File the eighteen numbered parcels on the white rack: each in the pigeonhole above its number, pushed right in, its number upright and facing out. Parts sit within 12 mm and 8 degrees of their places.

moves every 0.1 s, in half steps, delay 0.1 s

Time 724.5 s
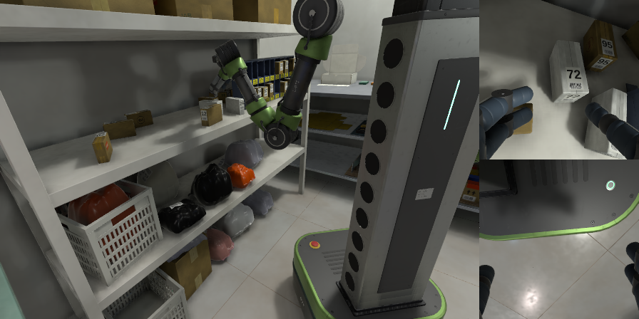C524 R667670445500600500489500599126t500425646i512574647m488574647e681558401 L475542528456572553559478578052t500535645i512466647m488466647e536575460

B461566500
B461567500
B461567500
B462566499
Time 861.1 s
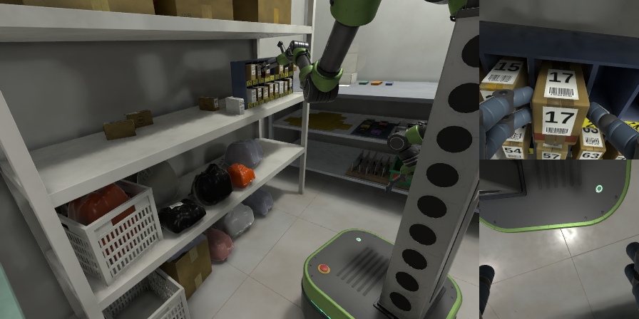C524 R668651461500600500441500581126t500425646i512574647m488574647e700538426 L538526593427534559562499578050t500534645i512467646m488467647e570537465

L502498496i500499500
L514498485i500499500
L527498476
L537498470
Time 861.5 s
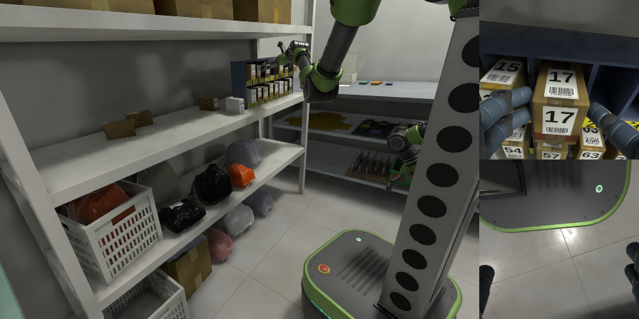C524 R668651460500600500441500581126t500425646i512574647m488574647e700538426 L539526592427534559562499578053t500535645i512466646m488466647e571537465

L539498471
L535504491t500501500
L531508510
L527512527500502500500
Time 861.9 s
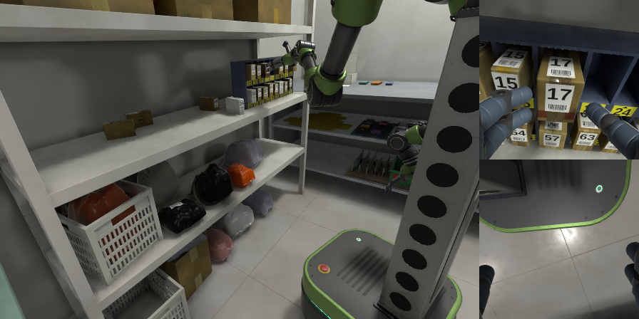C524 R668651460500600500441500581126t500425646i512574647m488574647e700538426 L545527588427534559562499578053t500535645i512465646m488466647e573540462

L519512531
L503508530
L487502525
L476498521
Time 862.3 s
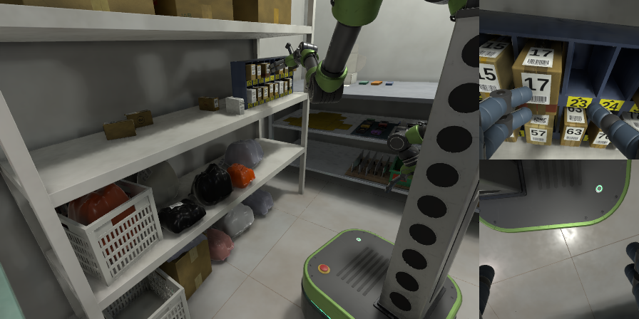C524 R668651461500600500441500581126t500425646i512574647m488574647e700538426 L548529593427534559563499578054t500536645i512465646m488466647e575537465

L475500517
L481498512
L488498505
hold
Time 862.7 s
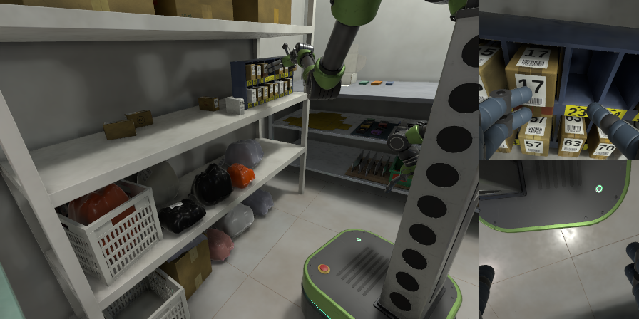C524 R668651460500600500441500581126t500425646i512574647m488574647e700538426 L545529597427534559563499578054t500536645i512465646m488466647e573535468

hold
L506498492t500499500m500501500
L515498484500502503500t500496500i500502501m500503500
L520500477498506510500t500491499i500506500m500507499
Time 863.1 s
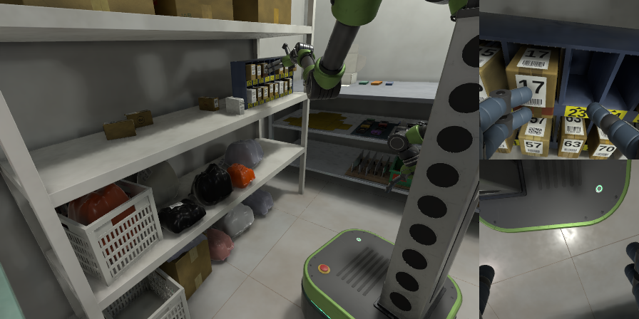C524 R668651460500600500441500581126t500425646i512574647m488574647e700538426 L545529597427534559562499578053t500536645i512465646m488466647e573535468

L519500473496510520500t500499500i500501500m500499500
L512502468494518535500t500502500m500498500
L505504463492526548500
L495506459491532562500
